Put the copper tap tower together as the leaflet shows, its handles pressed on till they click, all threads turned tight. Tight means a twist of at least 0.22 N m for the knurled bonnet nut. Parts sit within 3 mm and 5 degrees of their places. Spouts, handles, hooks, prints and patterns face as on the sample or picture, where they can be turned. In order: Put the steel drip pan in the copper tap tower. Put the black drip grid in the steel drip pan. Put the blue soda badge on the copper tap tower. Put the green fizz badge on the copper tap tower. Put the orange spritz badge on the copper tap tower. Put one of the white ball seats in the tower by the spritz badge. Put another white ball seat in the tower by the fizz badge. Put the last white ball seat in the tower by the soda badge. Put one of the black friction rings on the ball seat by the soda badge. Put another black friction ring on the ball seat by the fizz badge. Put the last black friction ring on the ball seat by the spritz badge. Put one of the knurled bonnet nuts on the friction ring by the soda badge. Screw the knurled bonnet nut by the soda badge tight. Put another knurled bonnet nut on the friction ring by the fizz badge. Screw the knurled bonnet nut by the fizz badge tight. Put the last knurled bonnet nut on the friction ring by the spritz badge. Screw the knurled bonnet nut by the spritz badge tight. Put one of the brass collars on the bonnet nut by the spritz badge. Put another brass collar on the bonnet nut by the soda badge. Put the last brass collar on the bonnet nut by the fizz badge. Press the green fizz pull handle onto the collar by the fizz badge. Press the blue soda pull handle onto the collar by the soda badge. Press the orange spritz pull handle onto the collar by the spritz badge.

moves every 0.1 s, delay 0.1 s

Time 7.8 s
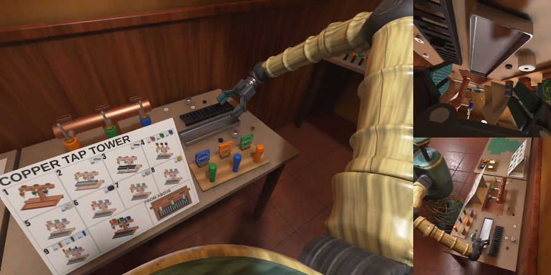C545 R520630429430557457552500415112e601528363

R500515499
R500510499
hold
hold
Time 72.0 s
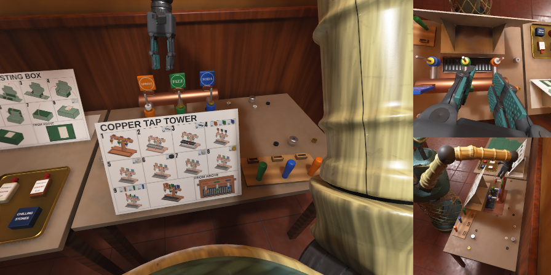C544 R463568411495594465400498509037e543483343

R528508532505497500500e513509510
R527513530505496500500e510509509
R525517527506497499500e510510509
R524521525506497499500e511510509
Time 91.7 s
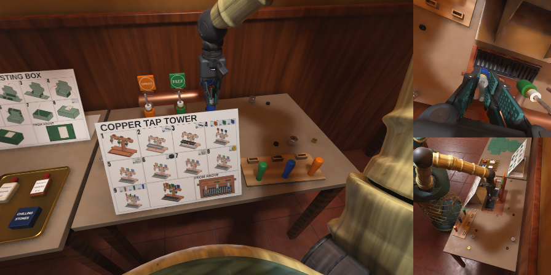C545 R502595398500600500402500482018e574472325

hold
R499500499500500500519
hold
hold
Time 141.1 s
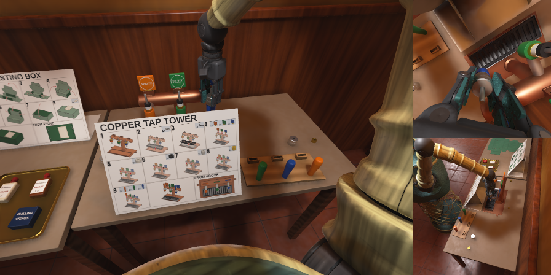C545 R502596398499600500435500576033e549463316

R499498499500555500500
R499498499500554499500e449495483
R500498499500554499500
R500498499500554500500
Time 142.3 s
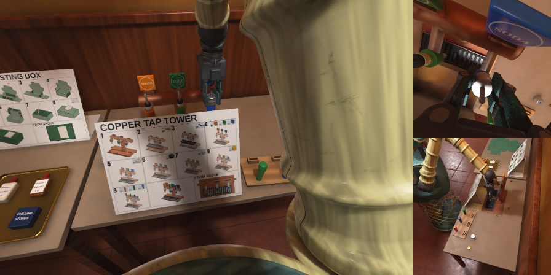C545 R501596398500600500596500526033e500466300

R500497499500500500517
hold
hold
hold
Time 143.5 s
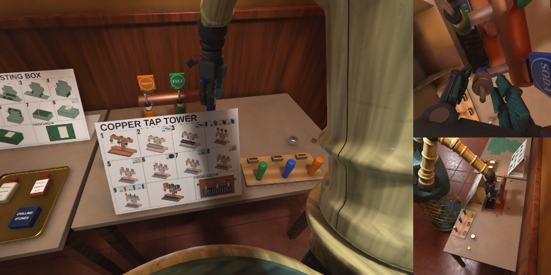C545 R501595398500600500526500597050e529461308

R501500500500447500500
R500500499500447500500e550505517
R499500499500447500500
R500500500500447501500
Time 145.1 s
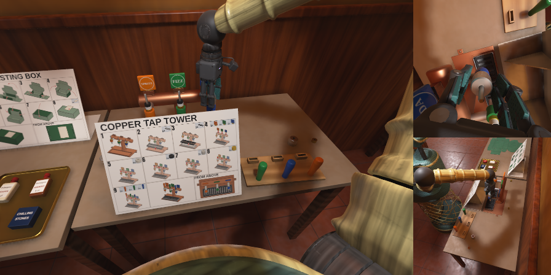C545 R501595398500600500483500401050e597492339

R500500499500447500500e518526514
R500500499500447500500
R500500500500447500500e514524511
R499500500500446499500
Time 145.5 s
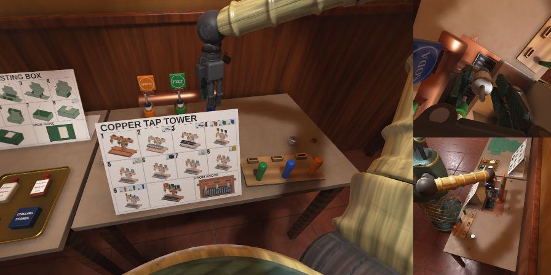C545 R501596398500600500559500419050e604503345

R499500500500448500500e510521510
R499500499500459500500
R500500499500472500500
R499499499500485500500
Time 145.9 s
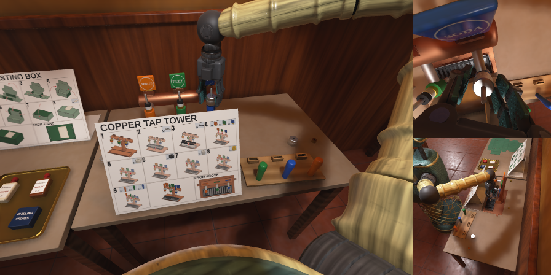C545 R501596398500600500597500475050e608510347

hold
R500500500
R500500500500501500460
R500500500500501500460
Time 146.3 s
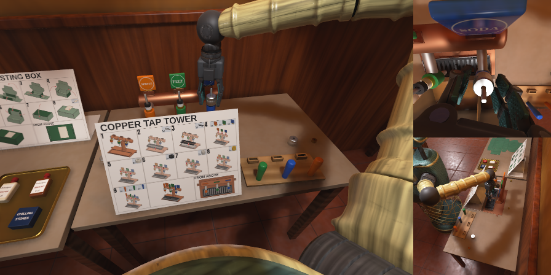C545 R502596398500600500599500483050e608510348

R499500499500500500460
R498500499500500500490
R498500499500500500490
R498500499500500500490
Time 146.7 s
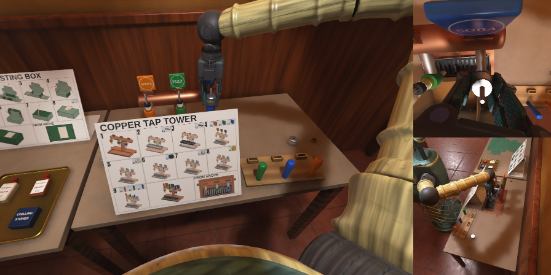C545 R502596398500600500598500482034e608510348

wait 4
R498500499500522500500e497495498
R498500499500544500500
R498500499500552500500
R498500499500553500500e488480491
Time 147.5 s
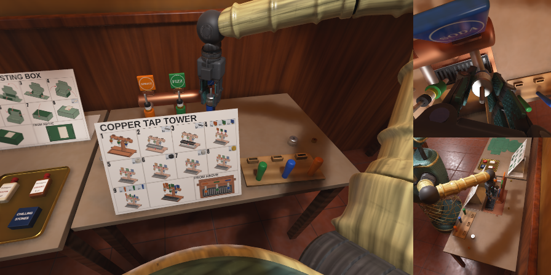C545 R502595398500600500583500444034e605504345

R498500499500554501500
R498500499500554501500e486478490
R498500499500554500500
R498500499500553500500e481475487
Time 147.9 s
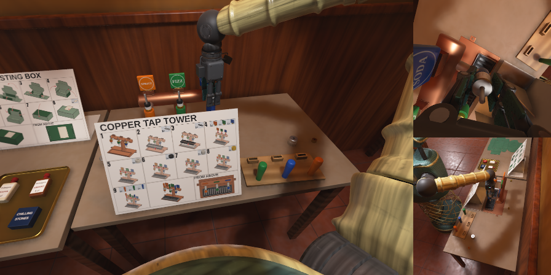C545 R502596398500600500518500402034e599495341

R498500499500553500500
R498500499500554500500e476474485
R498500499500554500500
R498500499500554500500e470473483
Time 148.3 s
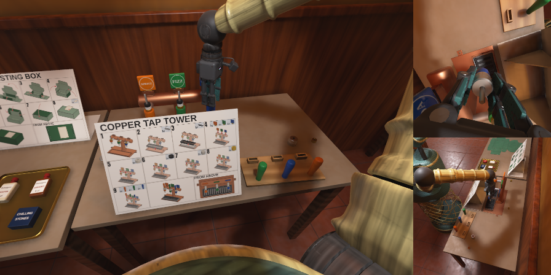C545 R502596398500600500442500418034e589484334

R498500499500554500500
R498500499500553499500e465474482
R499500499500553499500
R499500499500554500500
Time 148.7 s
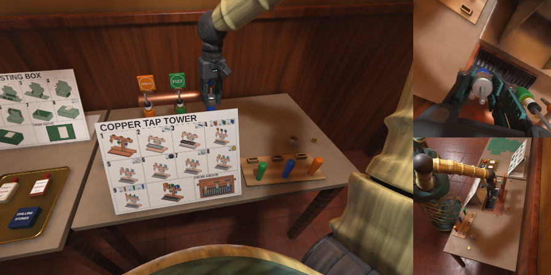C545 R502596398500600500401500484034e575473327

R499499499500554500500e457479481
R499499499500553499500
R499499499500553499500e454484481
R499499499500554499500
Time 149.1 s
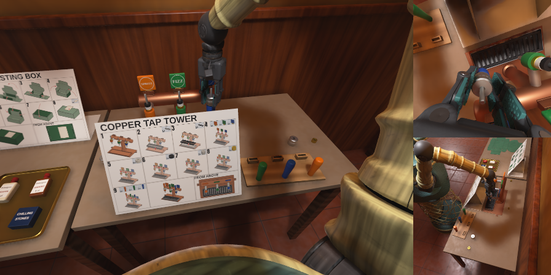C545 R501596398499600500420500560033e557465318

R499499499500553499500
R499499499500553499500e450491482
R499499499500553499500
R500499499500553499500
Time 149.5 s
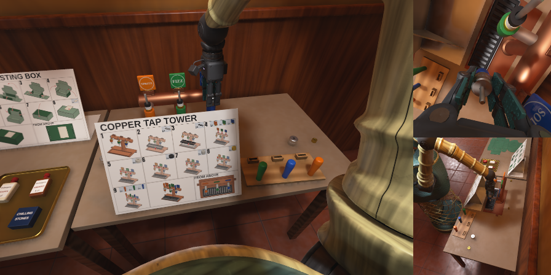C545 R501596398499600500487500599033e536461311

R500498499500553499500e449500484
R500498499499553499500
R500498499499553499500
R500498499499550499500e451509487
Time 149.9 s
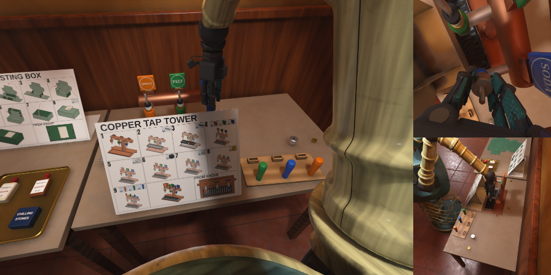C545 R501596398499600500562500578033e514463304

R499498499500540499500
R500498499500528499500
R500498499500514499500
R500498499500504500500
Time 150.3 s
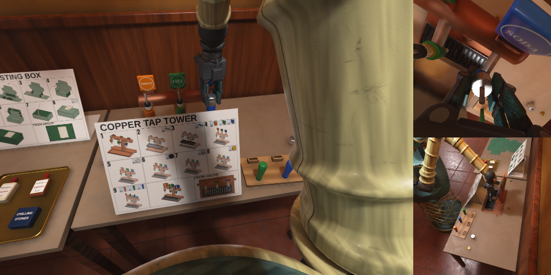C545 R502596398500600500594500535033e503465301

hold
hold
R500498499500500500517
hold
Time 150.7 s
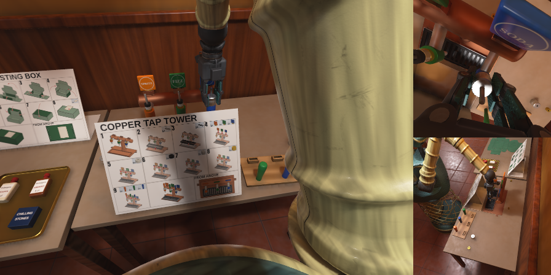C545 R502596398500600500594500534034e502466301

hold
R500500500
R500500500500487500500e513496504
R500500500500466500500
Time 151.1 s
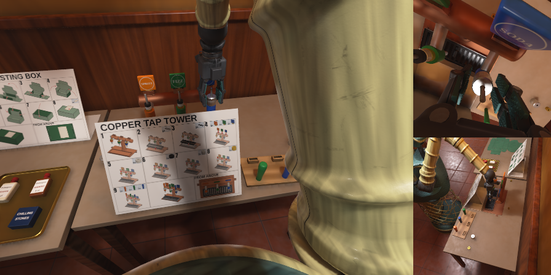C545 R501596398500600500593500536050e504465302

R500500500500452500500e545490512
R500500500500447500500
R500500500500447500500e550495514
R499500499500447500500
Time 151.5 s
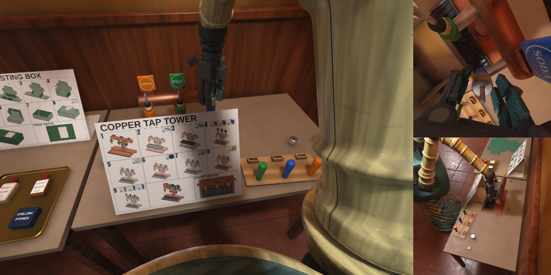C545 R501596398500600500547500588050e524462307

R500500500500447500500e550500515
R500500500500447500500
R500500500500447500500e549506517
R499500499500447500500
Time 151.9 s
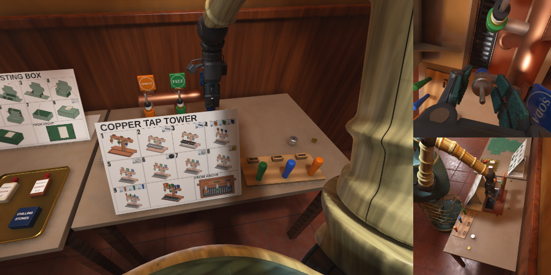C545 R501596398500600500469500595050e545462314

R499500499500447500500e548512519
R499500500500448500500
R500500500500448500500e545517520
R500500500500447500500
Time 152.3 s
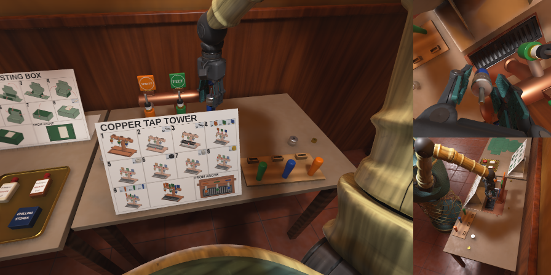C545 R501596398500600500410500544050e565468322

R500500500500447500500e542522520
R499501499500447500500
R499501499500447500500e537526520
R499500500500447499500
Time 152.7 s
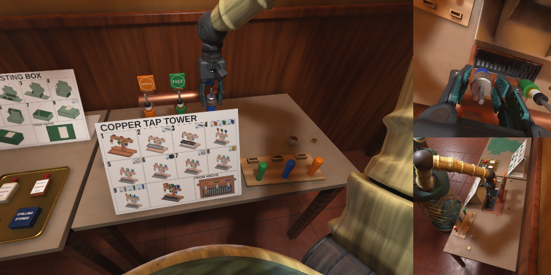C545 R501596398500600500406500465050e583478331

R500500500500447500500e531528518
R499500500500447500500
R500500500500447500500e526528516
R499500499500447500500
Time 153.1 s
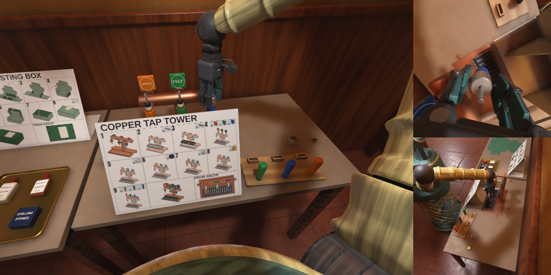C545 R501596398500600500460500408050e595490338

R499500499500447500500e520527514
R500500500500447500500
R500500500500447499500e516525513
R499500500500447499500
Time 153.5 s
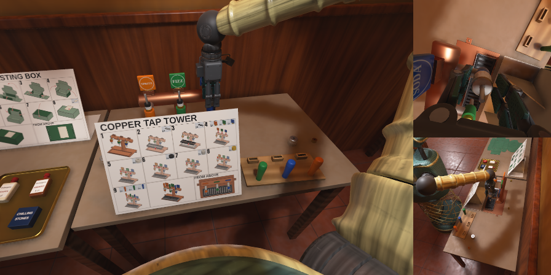C545 R502596398500600500539500408050e603501344

R499500499499447500500
R499500499499447500500e512521509
R500500500500454500500
R500501500500465500500
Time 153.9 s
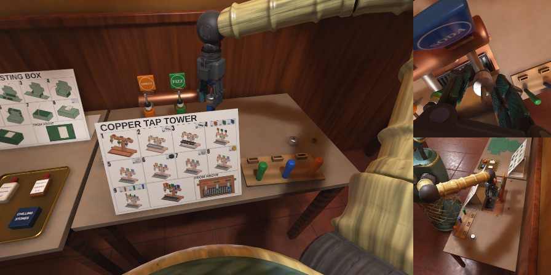C545 R501596398500600500593500463050e607509348

R499499499500479500500
R499499499500491500500
hold
hold
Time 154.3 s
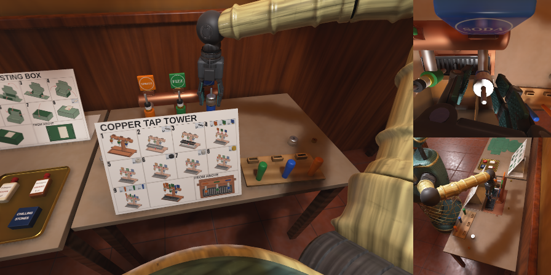C545 R501596398500600500599500489050e608511348

R500500500500501500460
R500500500500500500460
R500500499500500500460
R498499499500500500464
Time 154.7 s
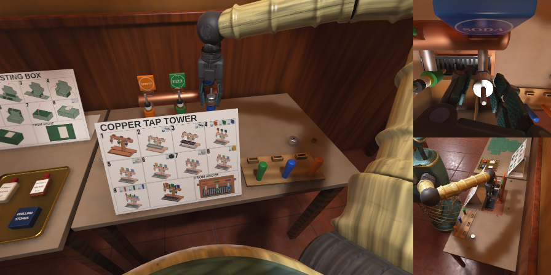C545 R502596398500600500599500489034e608511348

hold
R498499499
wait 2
R498500499500523500500e498495498
R498500499500545500500
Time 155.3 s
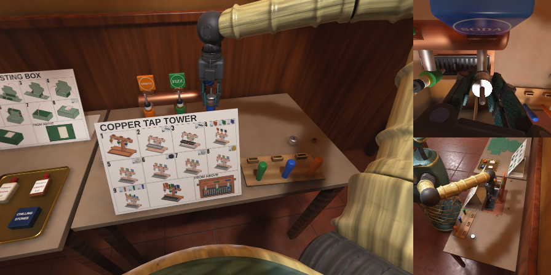C545 R502596398500600500599500485034e608510348

R498500499500553500500
R498500499501554500500e489480491
R498500499501554500500
R498500499500554500500
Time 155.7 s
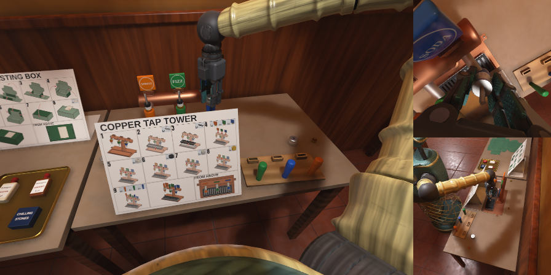C545 R502596398500600500559500419034e603501344

R498500499500555501500e484477488
R498500499500555500500
R498500499500554500500e480475487
R498500499500554500500
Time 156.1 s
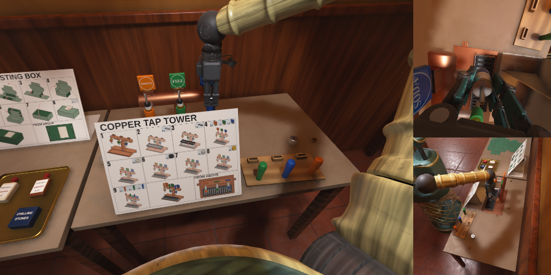C545 R502596398500600500482500402034e595491339

R498499499500554500500e475473485
R498499499500554500500
R498499499500554500500e469473483
R498499499500554500500
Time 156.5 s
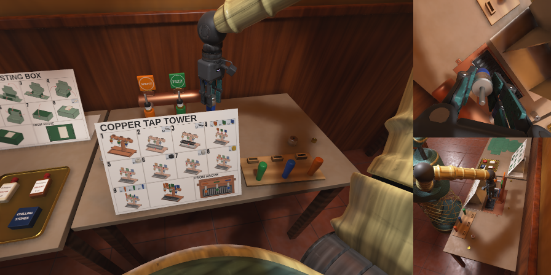C545 R502596398500600500417499445033e584480332

R498499499500554500500e463475481
R499499499500555499500
R499499499500554499500e457478480
R499499499500554499500
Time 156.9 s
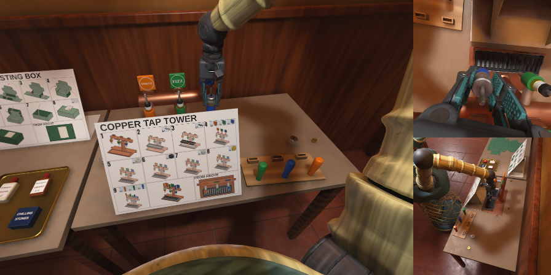C545 R502596398499600500403500523033e568470323

R499499499500554499500e454482481
R499499499500552499500
R499499499500541499500
R499498499500528499500
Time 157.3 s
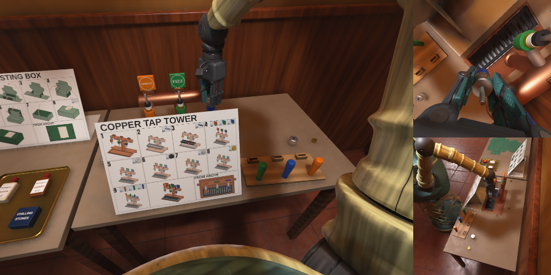C545 R502596398499600500446500584033e550463316

R499498499500515499500
hold
hold
R499498499500513500500e490498496
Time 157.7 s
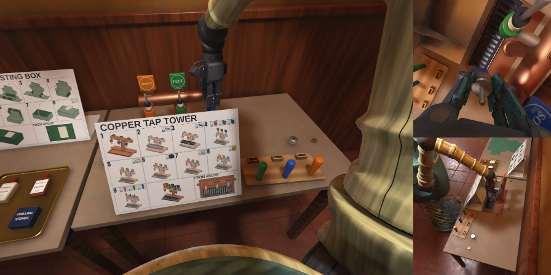C545 R501596398500600500464500593033e546463314

R499498499500525500500
R499498499500524499500
R499498499500518499500e485498494
R499498499500510500500
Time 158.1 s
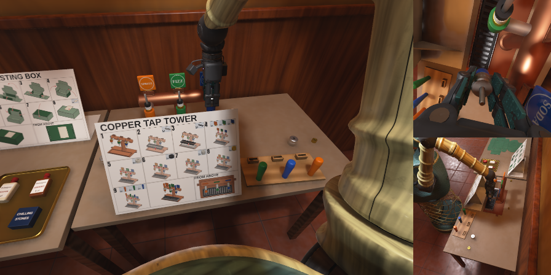C545 R502596398500600500492500600033e538462312

hold
hold
R500498499500501500517
hold
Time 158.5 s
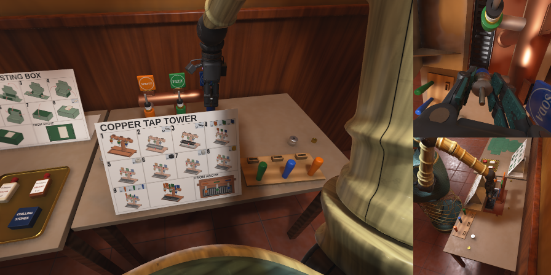C545 R501596398500600500497500600033e537462312

hold
hold
hold
hold
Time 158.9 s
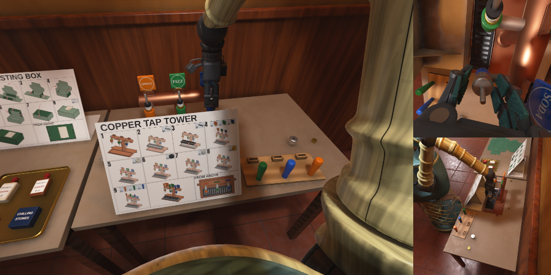C545 R502596398500600500497500600050e537462311

hold
hold
hold
R500501500
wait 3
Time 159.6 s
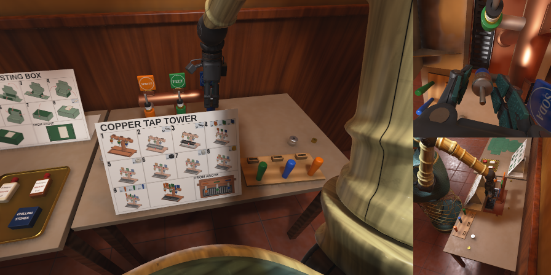C545 R502596398500600500497500600050e537462312

R500489500
R499477500
R499467499
R500463499
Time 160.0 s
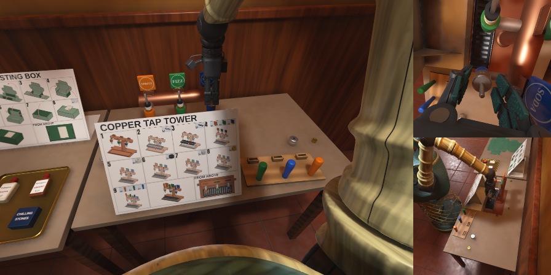C545 R501590398500600500497500600050e538459307

R503467500
R508476500500499500500
R518490499500497500500e518497495
R529503499500495500503e525499500
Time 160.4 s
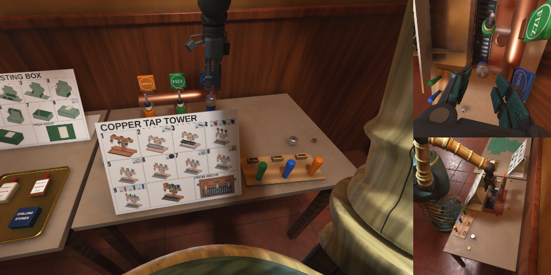C545 R504577398500600500496500600050e543457301

R539514499500494500500e529502505
R544522498500493500500e532504507
R546526498500492500500e533505509
R547526498500492499500e532506509
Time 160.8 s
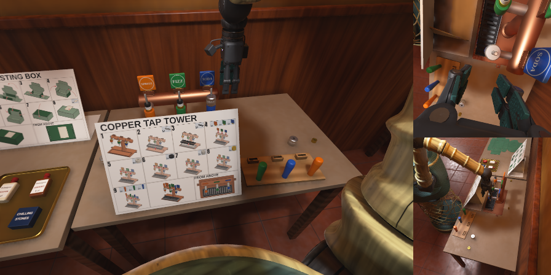C545 R521584398500600500486500599053e557458304

R546527498500493499500
R546527498500493500500
R546527498500493500500
R546528498500493499500e530511509
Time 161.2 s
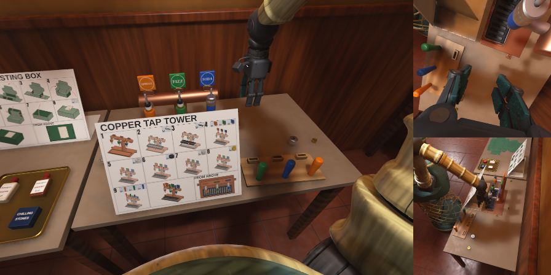C545 R542596397499600500475500597053e572462308

R545528498500493499500e531512509
R545528498500493499500e530513509
R545527498500493499500
R545528498500492499500
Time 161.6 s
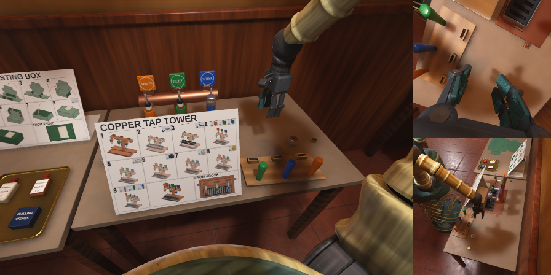C545 R562609397500600500465500594053e586468313

R544529498500493500500
R544529498500493500500e531518508
R542529499501493499500e530518508
R537529498501494499500
